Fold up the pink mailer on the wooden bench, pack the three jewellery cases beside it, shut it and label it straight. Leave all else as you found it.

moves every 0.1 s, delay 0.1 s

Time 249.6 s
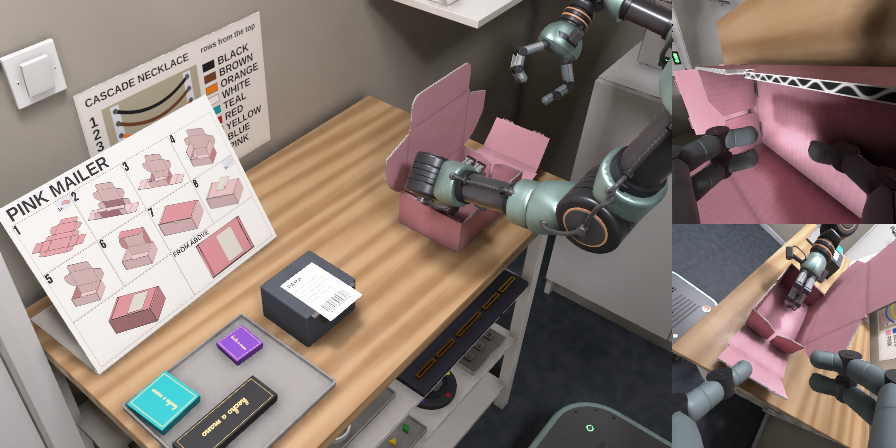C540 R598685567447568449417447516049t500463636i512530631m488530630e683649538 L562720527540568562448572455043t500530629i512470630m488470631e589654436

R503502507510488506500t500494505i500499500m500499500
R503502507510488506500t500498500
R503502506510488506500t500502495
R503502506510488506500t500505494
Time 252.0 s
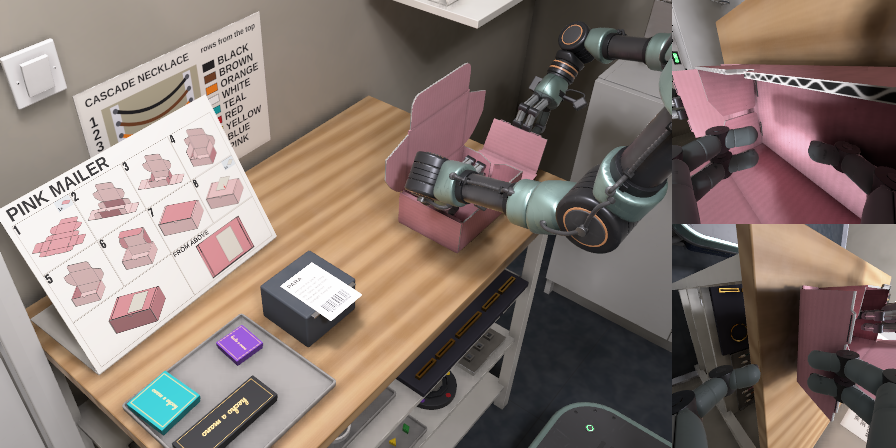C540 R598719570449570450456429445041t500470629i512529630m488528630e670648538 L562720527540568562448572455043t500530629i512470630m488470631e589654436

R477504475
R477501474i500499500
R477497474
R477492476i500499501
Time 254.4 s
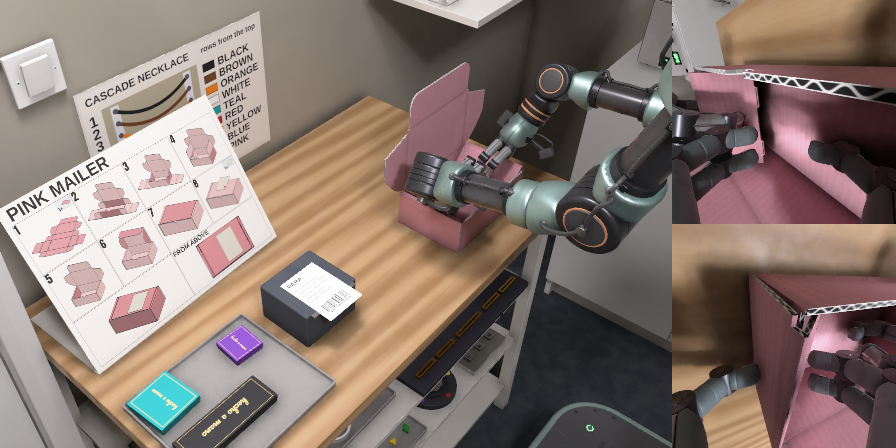C540 R575720544448585490450460423040t500471629i512528630m488528630e664658499 L562720527541567562448573455043t500530629i512470630m488470631e589654436

R500507503502500502500
R501508504t500499500m500495500
R500507504m500495500
R500506504t500503499i500496498m500498499
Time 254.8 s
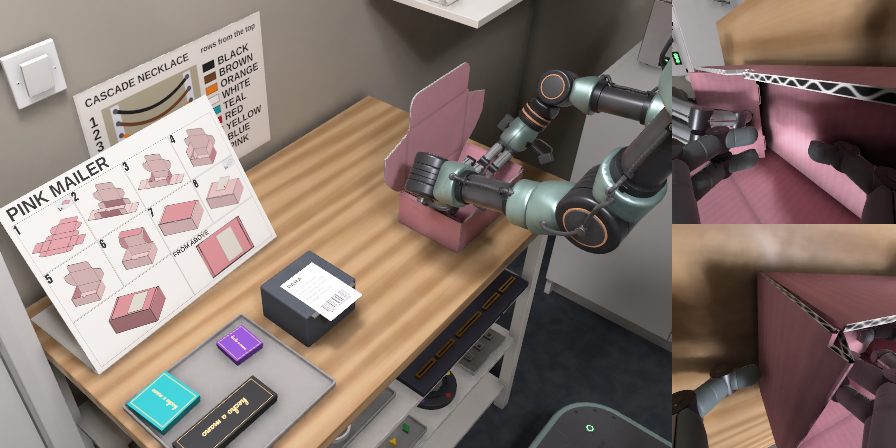C540 R575724545447584492451461422038t500471629i512529631m488523630e665658500 L562720527541567562448573455043t500530629i512470630m488470631e589654436

R501505504499499501500t500511496i500491496m500493497
R501504504t500517493i500486494m500488494 Lt500509502
R501504505500500501500t500515493i500486494m500487494
R501502505501500502500t500512496i500486495m500486495
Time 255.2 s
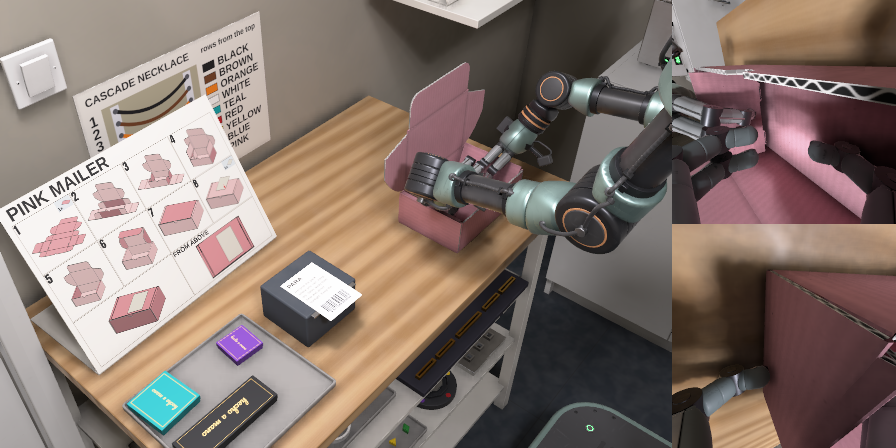C540 R575725546446584490452460422024t500480626i512523629m488520629e665658502 L562720527541567562448573455043t500530629i512470630m488470631e589654436

R501500504501499504500m500487495
R500499504500498506500t500509497i500489496m500487495
R499497503497496510500t500510497i500489496m500486495
R499495503495493514500i500488496m500485494
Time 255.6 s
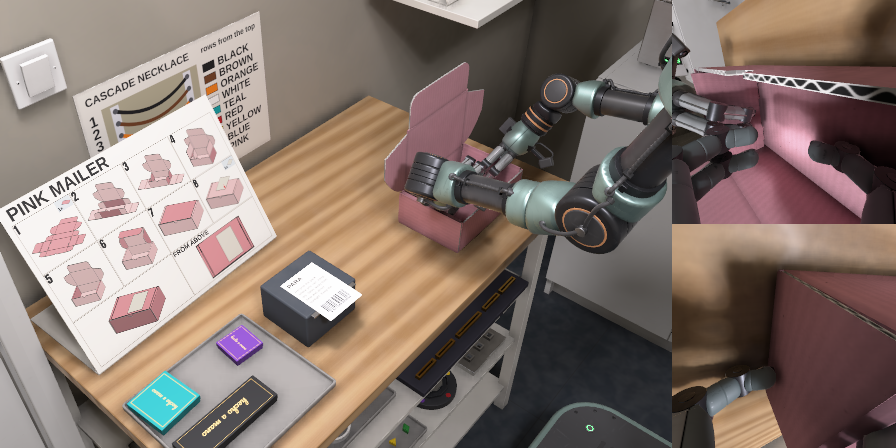C540 R575726547441580490456457421017t500485625i512519629m488517629e667658502 L562720527541567562448573455043t500530629i512470630m488470631e589654436

R499493504494491516500t500510496
R498493505493490518500t500511495i500487494m500486491
R498493505493490519500t500513494m500486490
R499494504494491519500 L501507498
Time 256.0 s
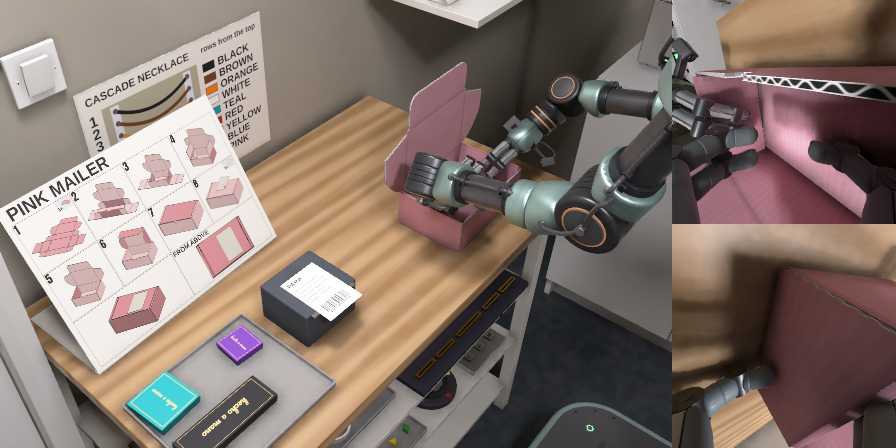C540 R574723548429566476474444422018t500483626i512520630m488516632e670658509 L562720527541567562448573456043t500530629i512470630m488470631e588654436

R499499503496493515500
R499504501
R499508500t500511498m500484488
R499512499
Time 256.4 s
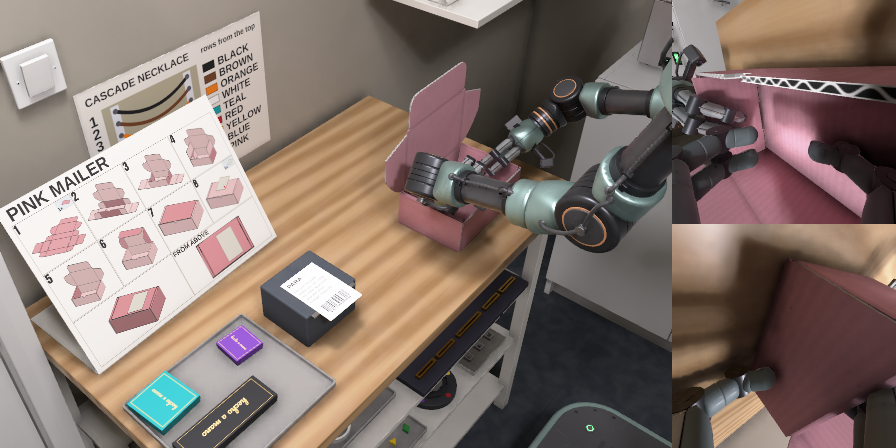C540 R573723548423556470485438423018t500484624i512522630m488517633e670657515 L562720527541567562447573456043t500530629i512470630m488470631e588654436

R499514498t500510498m500485490 L501507498
R498516497 L501508498
R498517497 L500509498
R498518496
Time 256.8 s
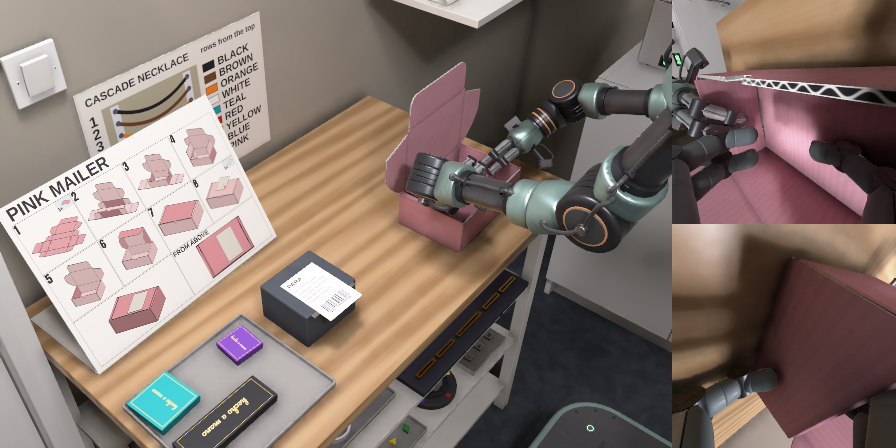C540 R573723548423556470485438423015t500486622i512522627m488514631e668656516 L562720527541567562447573457044t500531629i512470630m488470631e588654437

L500510499
R499516495t500506502i500485497m500489492
Lt500508502
L500509498
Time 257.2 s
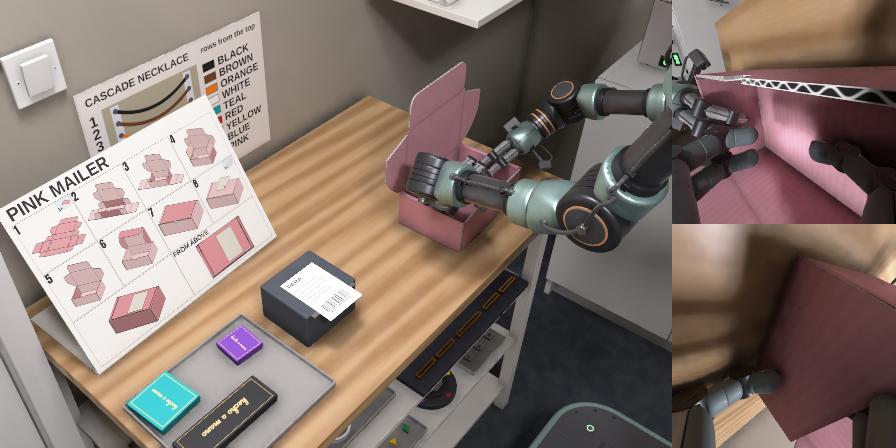C540 R573724548423555469486438423013t500488620i512522627m488514631e667656517 L562720527540567562447572456043t500530629i512470630m488470631e588654437

hold
R500514495t500504502i500489498m500491495
R501507496t500501501i500496500m500497499
R502499497501499503500t500499500i500501500m500501500
R502492498501500501500t500498500i500502500m500502499
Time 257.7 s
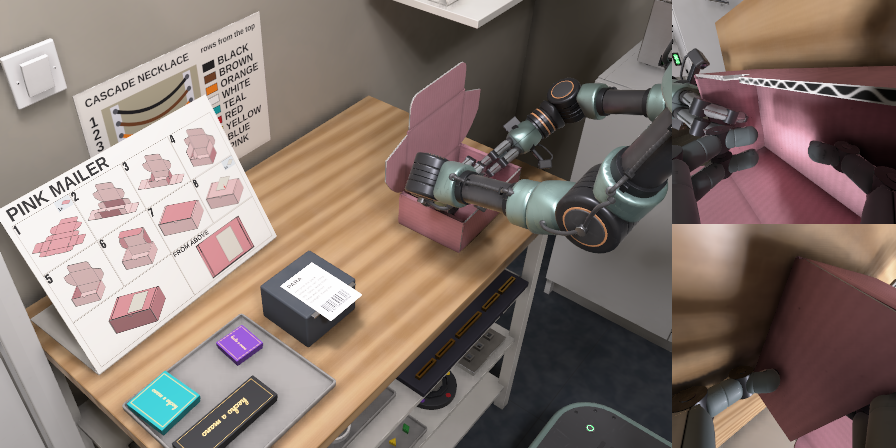C540 R573724548423556469485438423014t500487621i512522627m488515632e669657516 L561721527540567562447572455042t500529628i512470630m488470631e588654436

R501487498502502497500t500497501i500504500m500503499
R501488498504505492500t500495501i500505500m500504499 L502507498503501497500
R501493498504507488500t500488504i500510507m500516499 L501505498
R500495498504507487500t500488504i500507505m500515499 L500496498503501496500
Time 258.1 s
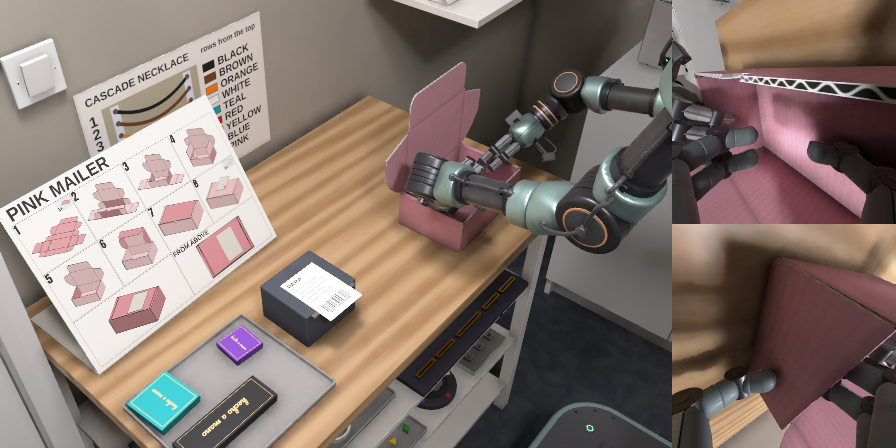C540 R574720548428564475476443422022t500484622i512526627m488519631e671658512 L561720527540567562448573456042t500529628i512470630m488470631e588654436

R501494498504507486500t500490505i500503502m500510500 L499483498
R502485497502506485500t500492505m500503500 L498463498502502498500
R504474496500504485500 L499448495t500497499
R506465496499503485500 L498444489500501500500t500495499
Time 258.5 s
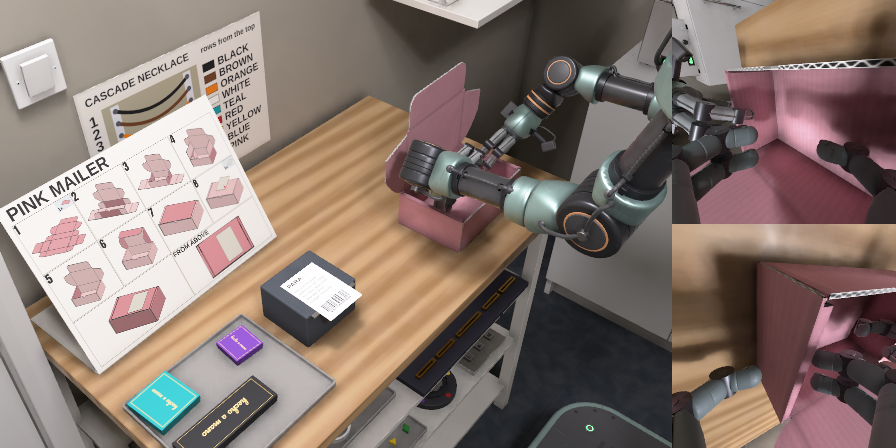C540 R575716548442580484457453423043t500471628i512531631m488531631e669659504 L560710527543565563449575458051t500538631i512470630m488470631e590655434

R507460497498503486500 L496449482498500501500t500494499
R511460497500503486500 L490465474493500504500
R515462498502502486500t500499500 L485482467487500507500
R521466500503501488500 L480490460484500509500
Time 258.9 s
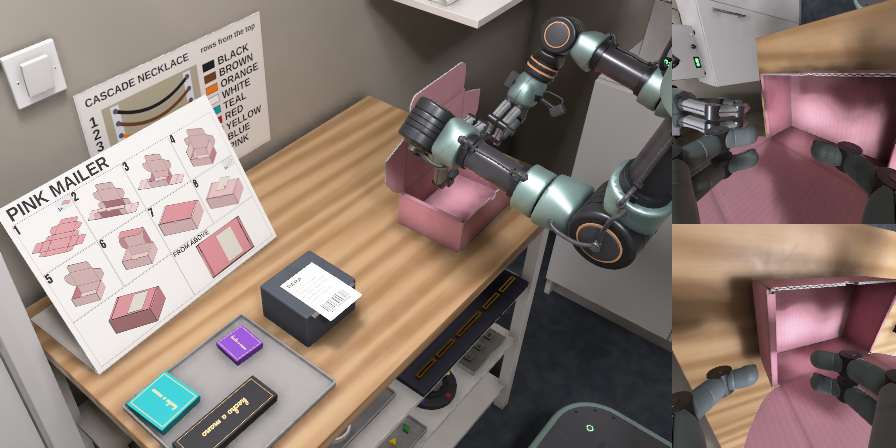C540 R580699547459590487444464426045t500469629i512531631m488531631e663658501 L557691517540572557446569452045t500532630i512470630m488470631e592656430

R526469502504501491500 L478493455484499509500
R531473504505501492500 L476495452484499508500
R534476505505500493500 L475497451485499507500
R536480507504500495500 L474498452486499507500
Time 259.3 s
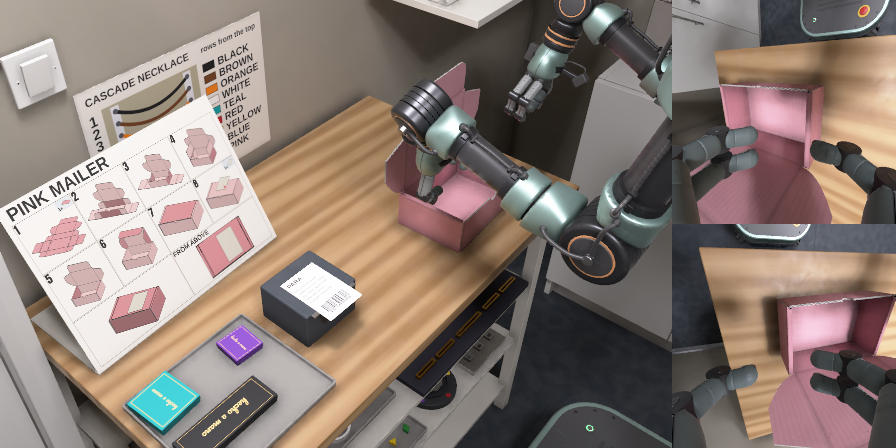C540 R594685549472596495438478425046t500468629i512531631m488531631e663658500 L545689495527589537438546436045t500532630i512470630m488470631e586657421

R536483508503501496500 L474499452486500507500
R538486509503501497500 L473499452487500507500
R537488508504501499500 L473499454489499506500
R531492506502501499500 L471499453491500504500
